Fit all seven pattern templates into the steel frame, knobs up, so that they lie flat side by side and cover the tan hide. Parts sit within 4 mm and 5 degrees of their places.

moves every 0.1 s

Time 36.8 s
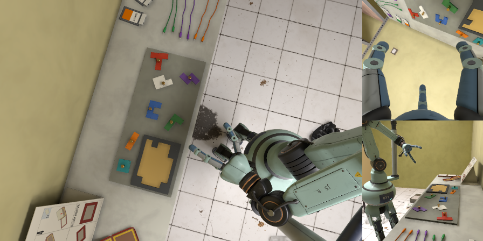C585 R522668242440550563431508428142t500418647i571541647m429541647e619595250

Rt500501500i499500500m501500500
R499500502498500499500t500512500i490494500m510494500
R496501505495501497500
R494502510490503494500t500510499i491495499m509495499
R492504514486504492500t500507499i491495499m509495499
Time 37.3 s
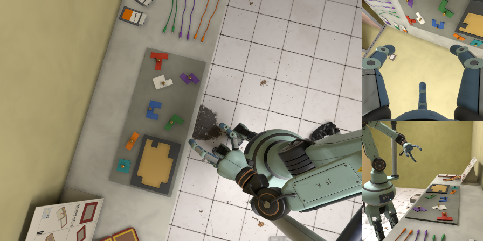C585 R520669245446560559429505430121t500431647i559534647m441534647e622595249

R491504516484504492500t500506500i490495500m510495500
R491503517483505493500t500505500i490494500m510494500
R491503517483505494500t500506500i489494500m511494500
R490504517483505495500t500507500i490494500m510494500
R491503514485504497500t500508500i490494500m510494500
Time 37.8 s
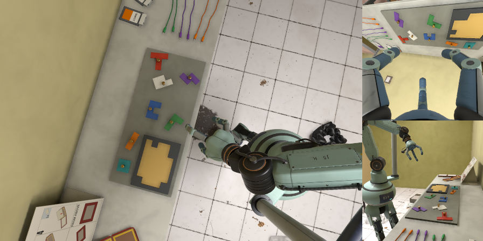C585 R515672254459582540422492437091t500441647i544526647m456526647e624593238

R493502511489503499500t500508500i490494500m510494500
R496501507493502499500t500509500i490494500m510494500
Rt500509500i490494500m510494500
Rt500511500i490494500m510494500
Rt500512500i490494500m510494500
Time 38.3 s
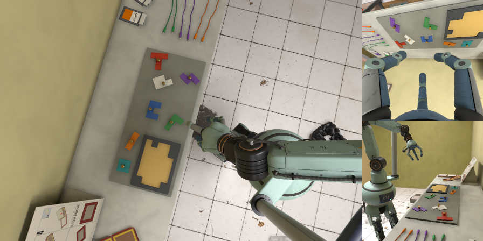C585 R514672256461585534421487440058t500456647i529517647m471517647e622592234

Rt500512500i489494500m511494500
Rt500512500i490494500m510494500
Rt500512500i495497500m505497500
Rt500512500i496498500m504498500
Rt500502499i496497498m504497498
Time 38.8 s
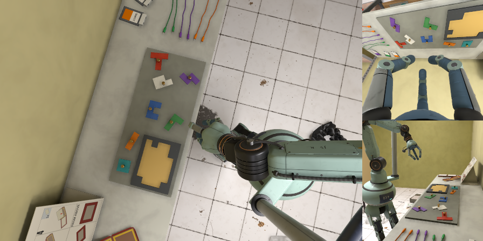C585 R514672256461585534421487440030t500475647i519511647m481511647e622592234

Rt500510496i484491492m516491492
R499500500t500503500i499499500m501499500
R496501498498501501500t500510497i491495495m509495495
R490502496494502503500t500496502i507504504m492504504
R483504494491504504500t500498502
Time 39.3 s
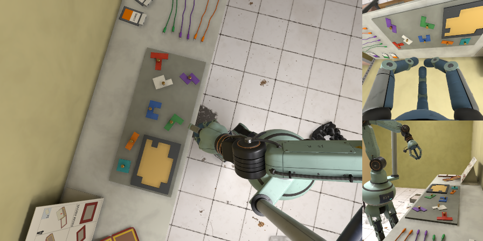C585 R511673255459586530420481443016t500480645i512507644m487507644e620592234

R475504493488505506500t500498503
R468503493486507508500t500501501m497502501
R461502496484509511500i502501500
R453501501481512514500
R447498509480515516500
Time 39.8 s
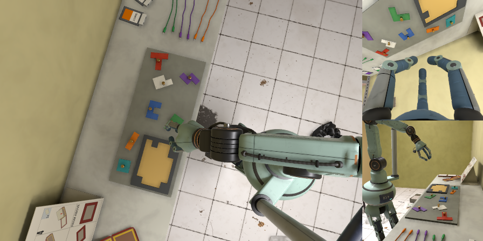C585 R489674253446583513418452468025t500479647i518510646m482510646e606591234

R443495519480518518500
R441494533481522521500
R442493550482527523500
R445493568483531524500
R453496581485535524500
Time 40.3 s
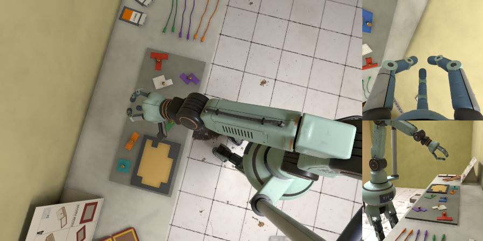C585 R458670280424561521444421526025t500479647i518510646m482510646e583594240

R461501589485539524500
R467506586485541525500
R472514574484542525500
R477525561483543524500
R485535547484543522500
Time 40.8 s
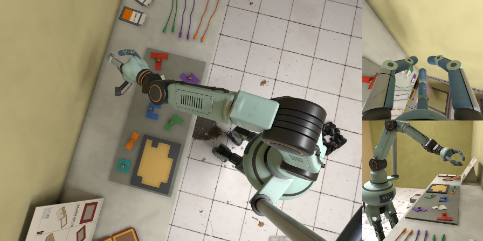C585 R444678322435541564519427566025t500479647i518510646m482510646e557608252

R497545537485543520500
R508552529486542517500
R518552523488539512500
R525549519489536508500
R528542516490532506500
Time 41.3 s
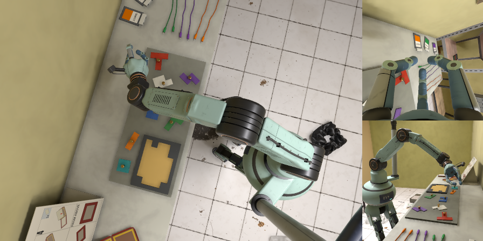C585 R453705337482547586577453542025t500479647i518510646m482510646e536628257

R529536513490529504500
R527530510491525502500
R523525506492520501500
R519521503492516501500
R514516501494512501500
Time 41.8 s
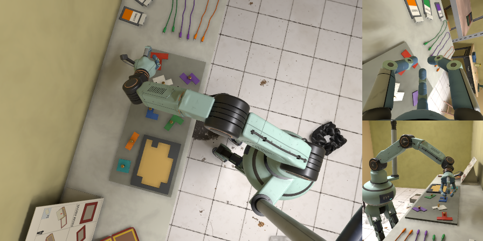C585 R467720341513560579591461515025t500479647i518510646m482510646e530640261

R510511500495509500500
R505507500497505500500
R502502500499502500500
hold
hold
hold
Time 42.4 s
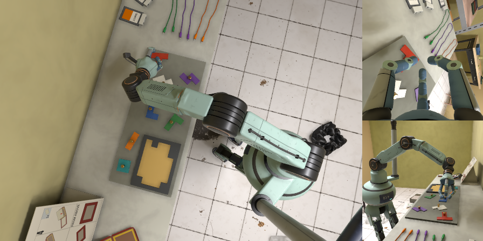C585 R470722341518563576592461510025t500479647i518510646m482510646e529642262

R500503502
R501506503499500500500
R503512505497500501500
R504517506496500501500
R505521507496500501500
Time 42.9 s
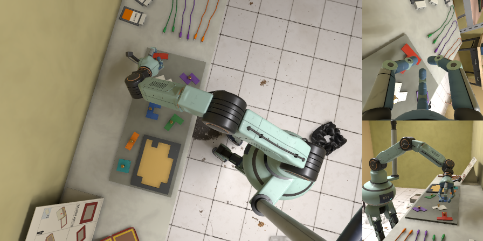C585 R471728343518566573592463512025t500479647i518510646m482510646e529644264

R505523508496500501500
R504522507496500501500
R503520506497499501500
R502516504
R502510502499500500500
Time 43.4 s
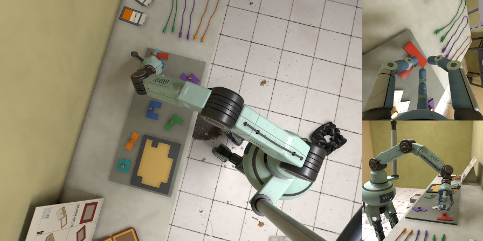C585 R473739346517570569592465514025t500479647i518510646m482510646e529649268

R501505501
hold
hold
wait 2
R500504500
R500508500
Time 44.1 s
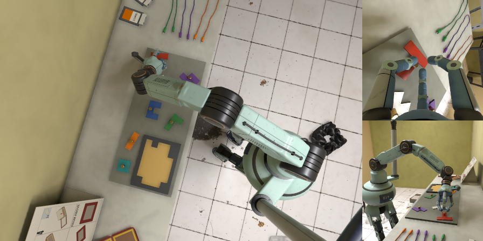C585 R473741346517571569592464514025t500479647i518510646m482510646e528650269

R499511500
R499512500
R500511500
R500508500t500506500i496498500m504498500
R500506500
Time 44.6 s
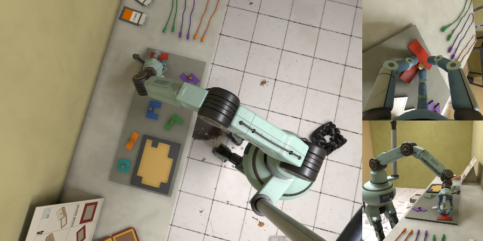C585 R473746346517571569592464514021t500482647i517509646m484509646e527654269

R500504500t500506500i496498500m504498500
R500502500t500506500i496498500m504498500
Rt500500499i496498500m500499500
R500501500t500499499i496498500
Ri496497500m499499499
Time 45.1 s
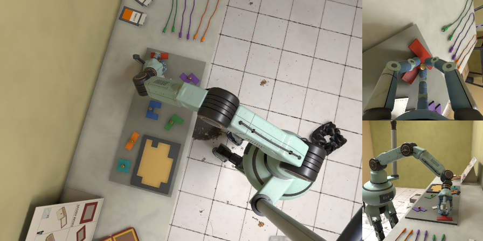C585 R473747346517571569592465514014t500485646i511506647m486509647e527654269

Ri496497500
Rt500502499i497498498m504497498
Rt500506498i494497496m508495497
hold
Rm506495497
Rt500504498
R500499500i494497496
R500494500
R500486499
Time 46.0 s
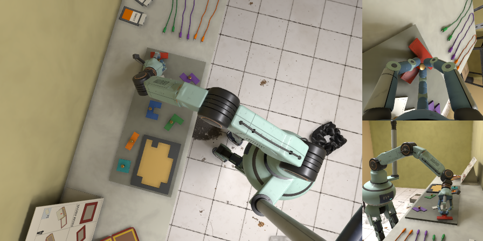C585 R473745346517571569592464514011t500486646i509505645m487508646e527654269

R501478497500498500500
R501473493500495500500
R502474485500489500500
R503479476500482500500t500505498i496498498
R505489469500478500500
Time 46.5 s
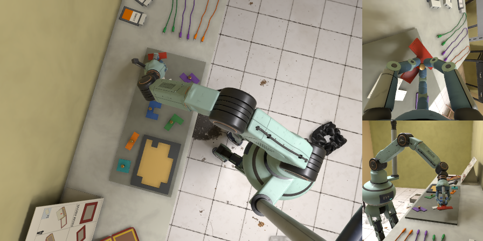C585 R473733338501570571587465533011t500486646i510505645m487508646e533637265

R505497466500476500500
R505500465500474500500
R505500465500474500500
R505500465500474500500
R505500466500474499500
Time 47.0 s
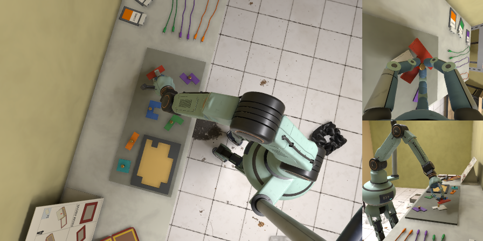C585 R475733318468570563561465571011t500486646i510505646m487508646e543621258

R505500466500474499500
R504500466500474500500
R504500467500475500500
R504500468500475500500
R503500468500474500500
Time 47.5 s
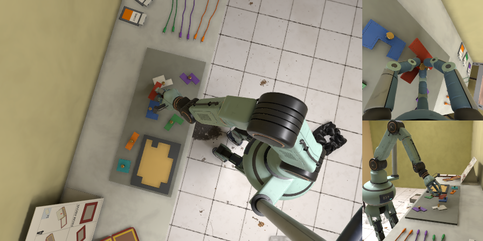C585 R476733298442571541521464591011t500486646i510505646m487508646e551613256

R503500468500473500500
R503499468500473500500
R502499468500474501500
R501499468500474501500
R500499468500473501500
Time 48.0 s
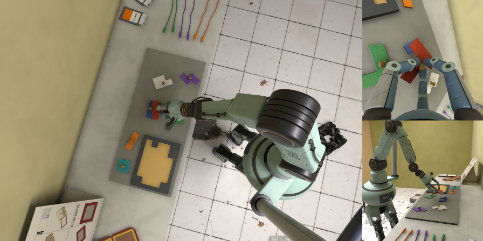C585 R478733279430571508475465590011t500486646i510505646m487508646e556610257

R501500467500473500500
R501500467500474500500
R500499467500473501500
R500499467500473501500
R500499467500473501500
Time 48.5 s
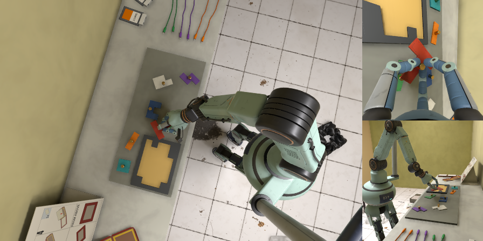C585 R479733259434571474435465567011t500486646i510505646m487508646e556611257

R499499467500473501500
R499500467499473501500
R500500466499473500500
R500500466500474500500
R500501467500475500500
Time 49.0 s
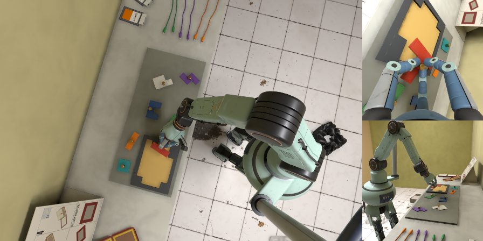C585 R480733240455571445411465528011t500486646i510505646m487508646e551614256

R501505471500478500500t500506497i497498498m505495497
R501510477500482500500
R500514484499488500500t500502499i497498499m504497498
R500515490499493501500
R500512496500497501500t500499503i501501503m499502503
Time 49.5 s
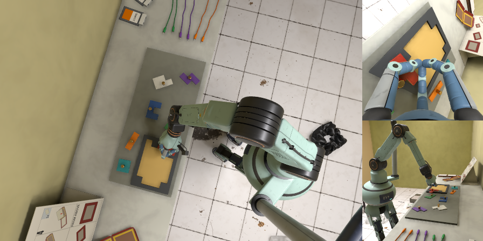C585 R481739230470570435407464505001t500490644i506503644m492504644e543620255

R500506499500499500500i500500503m499501503
Rt500501502i499499502m501500503
Rt500504500i496498500m503498500
R500499500t500492500i509505500m493504500
R500496500t500489500i511507500m491506500
